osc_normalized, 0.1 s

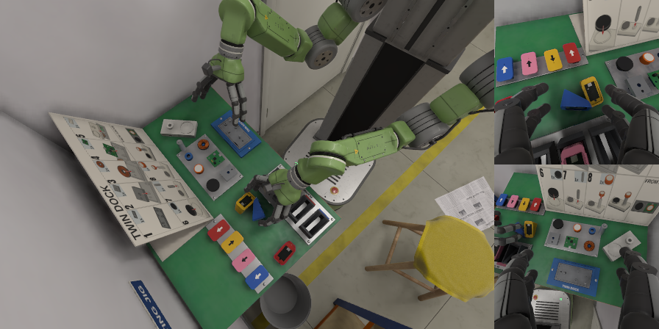R 450 -320 181, 55 8 -83, 6 -100 -6, 126, tips 18 -74 147, 18 74 147, -18 74 147, -18 -74 147. L 578 -70 75, 56 -31 -77, -48 -88 0, 86, tips 18 51 147, 18 -51 146, -18 -50 147, -18 50 147. Base. Camera 711 18 798, -27 -25 -93, -63 78 -3

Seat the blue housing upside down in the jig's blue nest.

[0.000, 0.000, 0.000, 0.000, 0.000, 0.000, -1.00, 0.000, 0.000, 0.000, 0.000, 0.000, 0.000, 0.000, 0.000, 0.000, 0.000, 0.000, 0.000, 0.004, -0.005, -0.045, 0.000, 0.000, 0.000, -0.36, 0.000, 0.000, 0.000, 0.000, 0.000, 0.000, 0.000, 0.000, 0.000, 0.000, 0.000, 0.000, 0.000, 0.000, 0.000]
